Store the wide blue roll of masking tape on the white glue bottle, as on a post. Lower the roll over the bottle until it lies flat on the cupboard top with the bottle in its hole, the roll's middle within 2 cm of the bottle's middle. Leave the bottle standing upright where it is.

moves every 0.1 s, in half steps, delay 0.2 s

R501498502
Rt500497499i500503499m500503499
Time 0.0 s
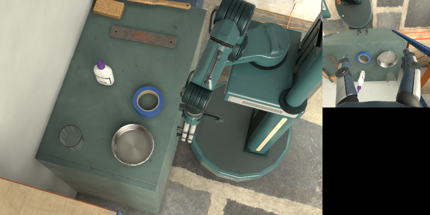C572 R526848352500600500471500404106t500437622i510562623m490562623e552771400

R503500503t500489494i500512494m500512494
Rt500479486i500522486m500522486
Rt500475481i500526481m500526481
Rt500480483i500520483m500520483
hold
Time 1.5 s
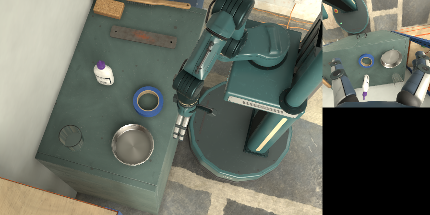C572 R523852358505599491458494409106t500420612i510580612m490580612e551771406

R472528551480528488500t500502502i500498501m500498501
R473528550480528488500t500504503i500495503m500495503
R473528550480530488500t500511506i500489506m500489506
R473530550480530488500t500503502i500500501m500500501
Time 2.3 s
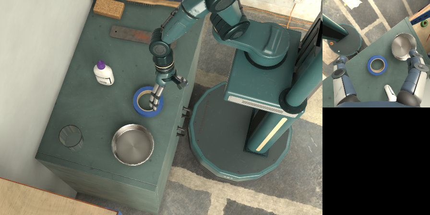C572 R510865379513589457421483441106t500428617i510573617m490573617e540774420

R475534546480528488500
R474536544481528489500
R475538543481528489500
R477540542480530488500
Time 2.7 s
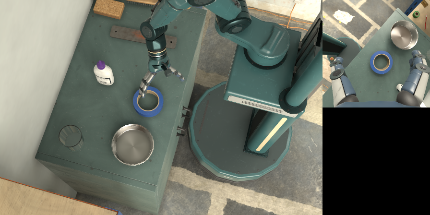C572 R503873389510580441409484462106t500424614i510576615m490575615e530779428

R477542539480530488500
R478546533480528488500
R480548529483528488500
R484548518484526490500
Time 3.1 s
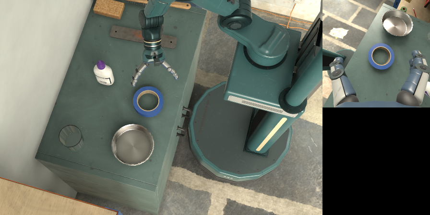C572 R497882398502570428402489486106t500424614i510576615m490576615e520789438

R491544508485524491500
R496530501491516495500
R499514498495508497500
R502508499496506498500
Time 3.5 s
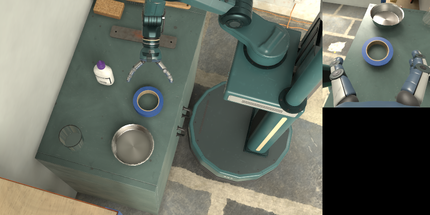C572 R493892402493560420400498507106t500424614i510576615m490576615e512803445

R502506499
hold
R503500500500500500500
hold
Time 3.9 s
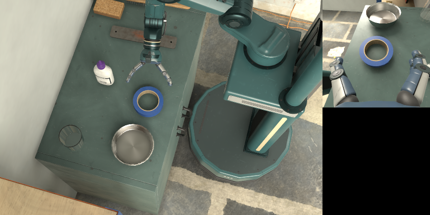C572 R492895401490557419401500512106t500424614i510576615m490576615e510806446

hold
R503498500
hold
R506496501
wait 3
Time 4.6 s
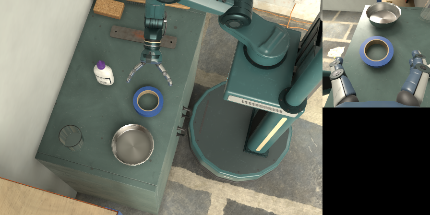C572 R493895401490557419401500512106t500424614i510576615m490576615e510806446

R501508492t500502502i500499501m500499501
R501520482t500509505i500494504m500494504
R500532472t500505503i500495503m500495503
R498540466t500505503i500497502m500497502
R498542466t500511505i500493503m500493503
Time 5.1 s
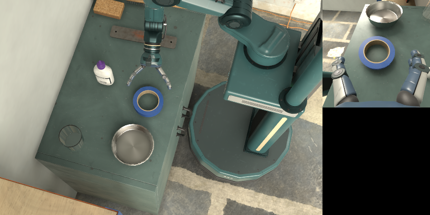C572 R493898399490557418401500512106t500428617i510573617m490573617e509808444

R500540472t500503503i500496503m500496503
R502530480t500502501
R501518489i500498502m500498502
R502508496t500505501i500497501m500497501
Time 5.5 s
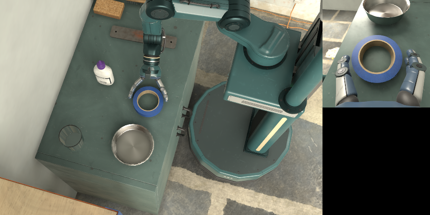C572 R492907391491557418401500512106t500434621i510568620m490568620e504817438

Rt500499500i500498501m500498501
hold
Rt500501501i500497502m500497502
Rt500506501i500496502m500496502
Ri500495501m500495501
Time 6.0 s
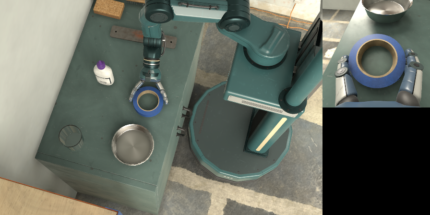C572 R492909390490557419401500512106t500434621i510566622m490566622e503819436

Rt500499500i500495500m500499500
Rt500499500i500498500m500499500
Rt500513504i500493503m500492503
Rt500528505i500484505m500481505
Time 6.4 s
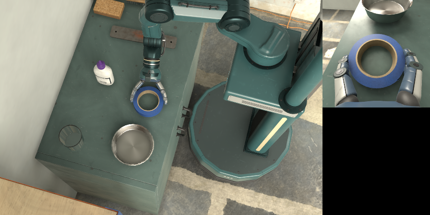C572 R492909390490557419401500512106t500436622i510561623m490563623e503819436

Rt500535504i500475506m500474506
Rt500531503i500474505
Rt500529503i500473505m500474505
hold
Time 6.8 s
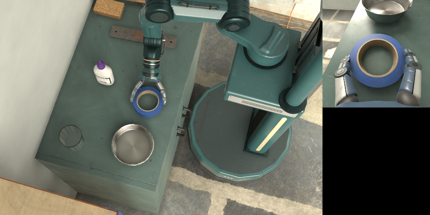C572 R492909390490557419401500512104t500443623i510561623m490561623e503819436

hold
R503484500
R503468500500502500500
R500448503500506500500
R495430507500508500500
R488414510499510498500
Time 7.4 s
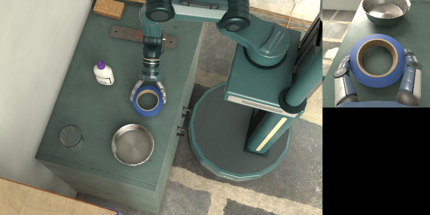C572 R492906390490557419401500512104t500442623i510561623m490560623e504816436

R480404513499514498500
R474404518500514500500
R468406521500514500500
R460408524498514501500
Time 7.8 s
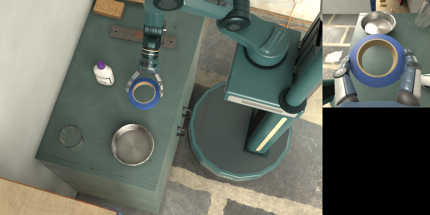C572 R488888392483558420402500521104t500442623i510561623m490560623e511799437

R454414529498514501500
R446424535500514500500
R437434540500514500500
R428452545498514501500
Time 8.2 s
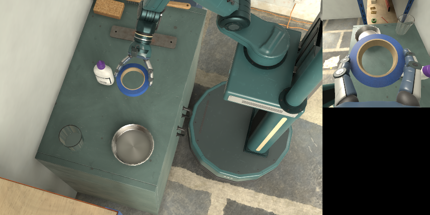C572 R479868398474558423405500532104t500442623i510561623m490560623e523785439

R424470548497514500500
R430492543500512500500
R442510536500510500500
R463516524498506501500
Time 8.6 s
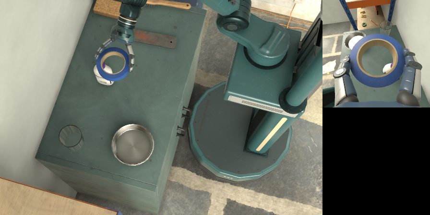C572 R463857407467558426409501541104t500442623i510561623m490560623e524785442

R483516514
R493510508
R498504504
R501502502
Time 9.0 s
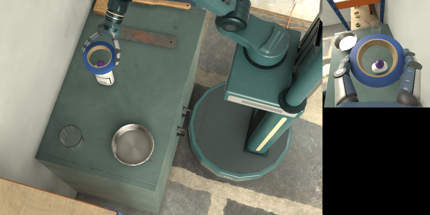C572 R453860413464558427411501545104t500442623i510561623m490560623e518791444

Ri500472505
hold
hold
R503512503
R503528503501500502500
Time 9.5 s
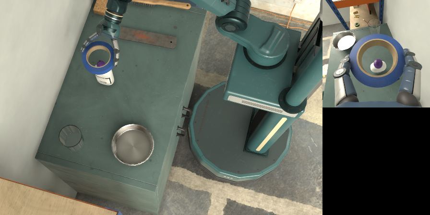C572 R452861413463558427411501545104t500442623i510561623m490560623e517792445

R501542502500500503500
R501556502
R503568503500500503500
R503572503
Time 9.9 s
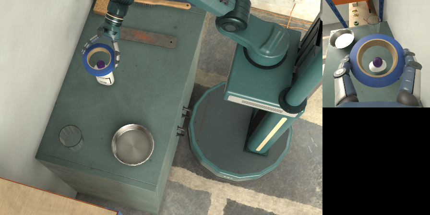C572 R452867414463557427411500545104t500442623i510561623m490560623e515795445

R504570502
R503566500
R503564500
R504564502
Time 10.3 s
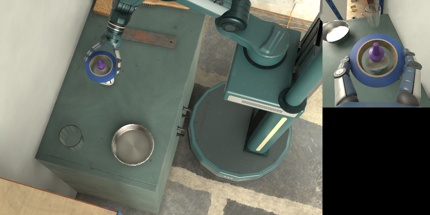C572 R452883414462557427411499545104t500442623i510561623m490560623e509806447

R503562503
R503556503
R504550502
R503542500
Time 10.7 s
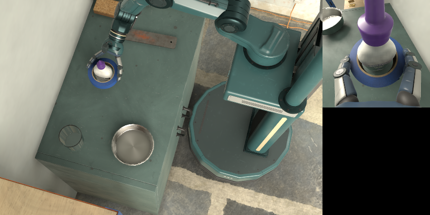C572 R452898414462557427411499545104t500442623i510561623m490560623e505818448

R503532500
R504520502
R504508502
R503502500
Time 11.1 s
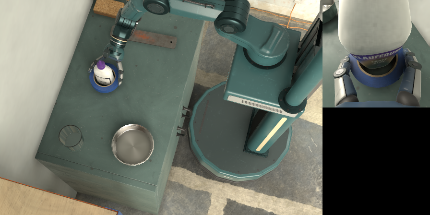C572 R452908414462557427411499545104t500442623i510561623m490560623e503827448

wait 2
Rt500514503i500486504m500488504
Rt500499500i500500501m500500501
Rt500499500i500502500m500501500
Rt500498501i500502499m500502500
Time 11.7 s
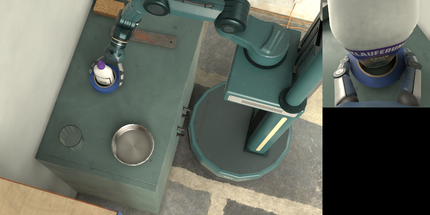C572 R452909414462557427411499545106t500440622i510561623m490561623e503828448

Rt500498500i500503498m500502499
Rt500494498i500505497m500504498
Rt500494497m500504498
Ri500502499
Rt500498499m500501500
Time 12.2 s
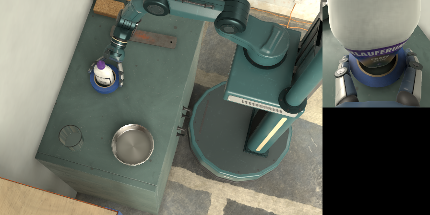C572 R452909414462557427411499545106t500436622i510565622m490565622e503828448

hold
Rm500499500
Rt500501500
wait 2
R505492506t500492495i500508495m500508495
R511484517t500490494i500510494m500510494
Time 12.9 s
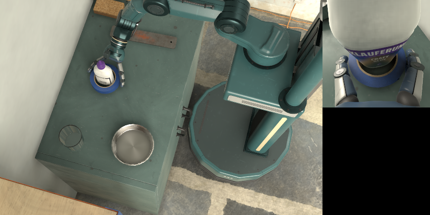C572 R452909414462557427411499545106t500432620i510567621m490567621e503828448

R518472529
R523456541t500496497i500504497
R528440552
R532426556
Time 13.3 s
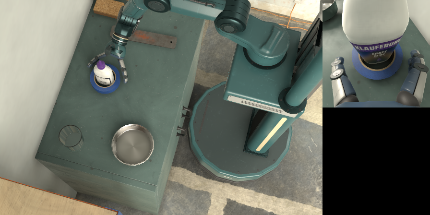C572 R454906417462557427411499545106t500424615i510575616m490575616e505824450

R530422553
R526426546
R520438535
R514454524
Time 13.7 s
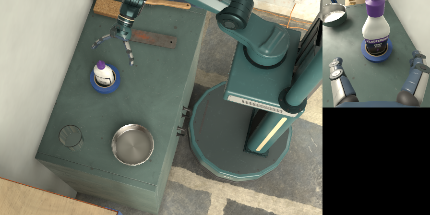C572 R460891429462557427411498546106t500423613i510576615m490577615e511811458

R510472515
R505488506
hold
hold
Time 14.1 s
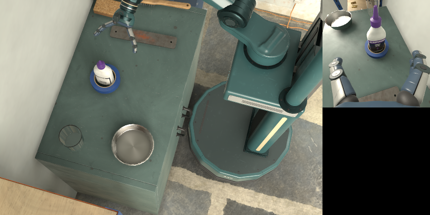C572 R463881435462557427411499545106t500423613i510576615m490577615e517803461

hold
R503498500
hold
hold
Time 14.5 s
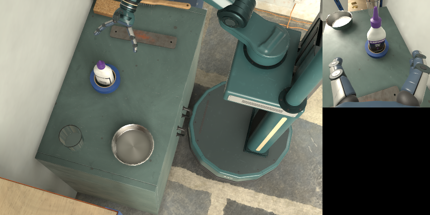C572 R463881435462557427411499545106t500423613i510576615m490577615e517803461

hold
hold
hold
hold
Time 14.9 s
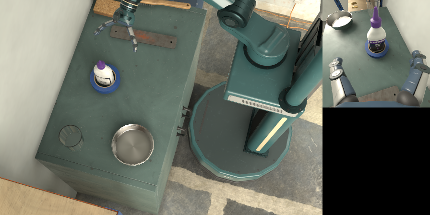C572 R463881435462557427411499545106t500423613i510576615m490577615e517803461

done
